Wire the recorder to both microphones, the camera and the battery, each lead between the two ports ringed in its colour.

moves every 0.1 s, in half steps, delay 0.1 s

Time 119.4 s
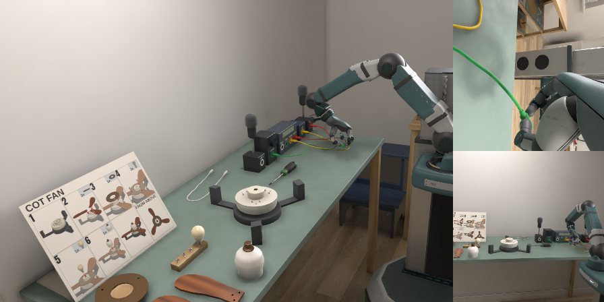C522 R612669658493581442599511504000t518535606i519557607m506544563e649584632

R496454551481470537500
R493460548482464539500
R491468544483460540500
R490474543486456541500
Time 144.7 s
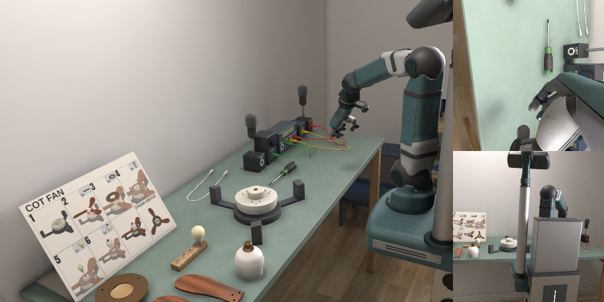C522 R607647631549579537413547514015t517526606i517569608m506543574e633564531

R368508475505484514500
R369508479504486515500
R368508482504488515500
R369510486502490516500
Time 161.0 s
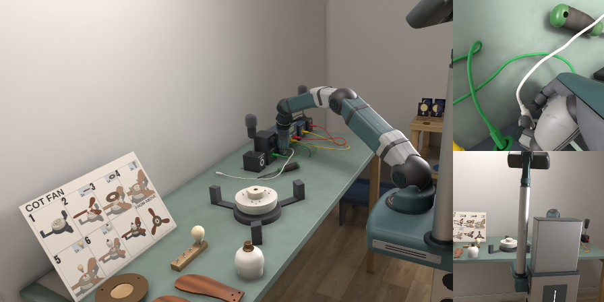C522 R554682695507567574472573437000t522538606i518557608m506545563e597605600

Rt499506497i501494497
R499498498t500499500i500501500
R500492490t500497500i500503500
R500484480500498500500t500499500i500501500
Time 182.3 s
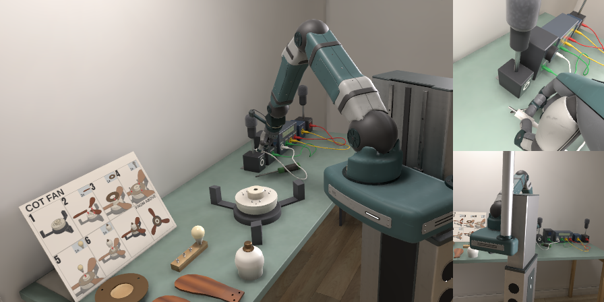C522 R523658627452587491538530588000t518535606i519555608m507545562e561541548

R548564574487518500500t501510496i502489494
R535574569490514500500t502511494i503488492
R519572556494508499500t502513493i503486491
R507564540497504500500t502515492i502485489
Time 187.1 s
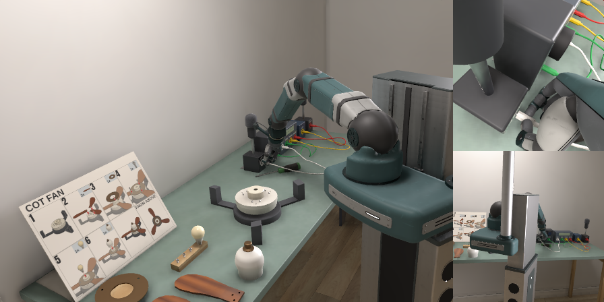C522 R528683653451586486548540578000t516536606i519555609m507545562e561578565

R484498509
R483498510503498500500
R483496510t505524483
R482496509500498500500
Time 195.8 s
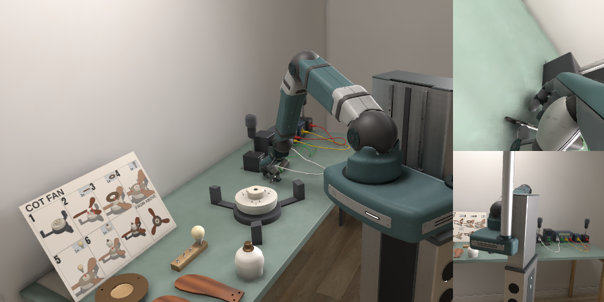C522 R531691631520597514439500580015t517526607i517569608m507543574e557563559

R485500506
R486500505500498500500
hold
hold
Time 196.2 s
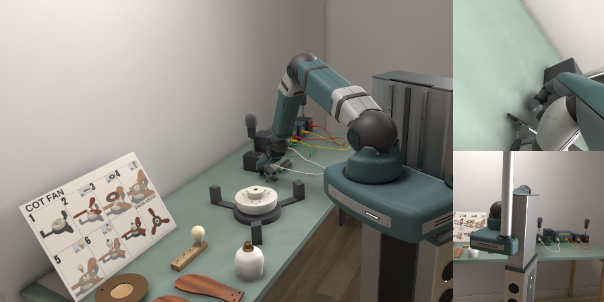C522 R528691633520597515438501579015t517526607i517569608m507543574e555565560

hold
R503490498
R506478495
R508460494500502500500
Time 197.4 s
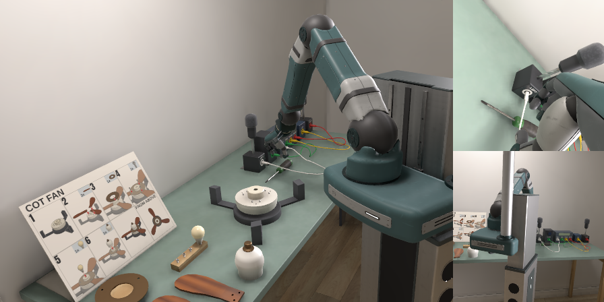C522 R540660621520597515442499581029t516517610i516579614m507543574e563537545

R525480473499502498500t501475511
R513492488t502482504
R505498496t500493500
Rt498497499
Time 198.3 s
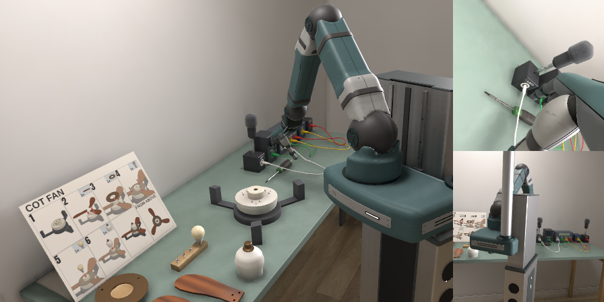C522 R544656616521597514443500582071t515488623i515605624m507543574e567531540

hold
hold
hold
hold
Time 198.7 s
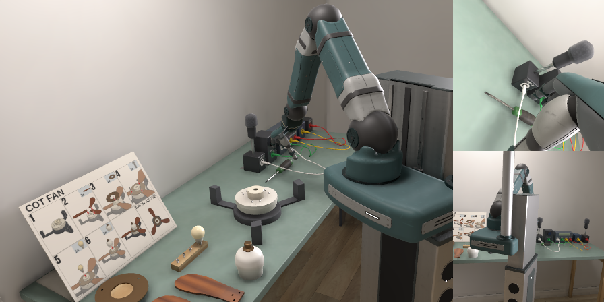C522 R544656616521597514443500582071t515488623i515605624m507543574e567531540

hold
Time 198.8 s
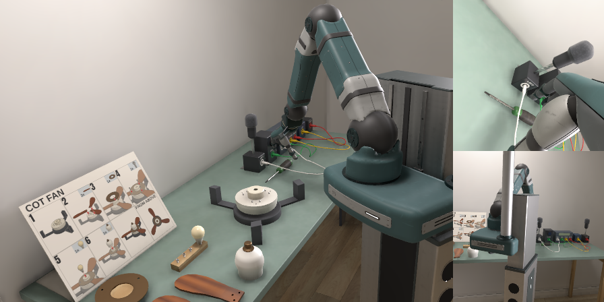C522 R544656616521597514443500582071t515488623i515605624m507543574e567531540

hold
hold
hold
hold
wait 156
done
